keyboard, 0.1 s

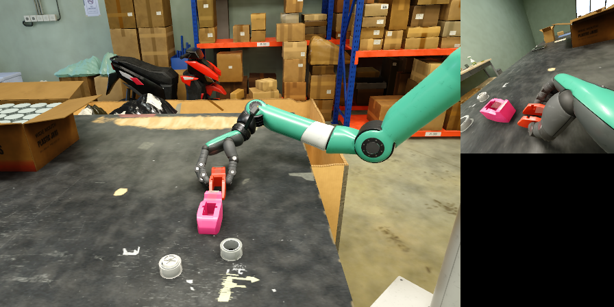R -57 475 862, -2 66 -75, -100 0 3, 42, tips 22 25 153, 30 88 155, 6 88 155. Camera 508, -2 42 91, 100 4 0

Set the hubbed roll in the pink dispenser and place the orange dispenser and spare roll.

> z3 thumb 0 -1 0 index 0 2 0 middle 0 2 0
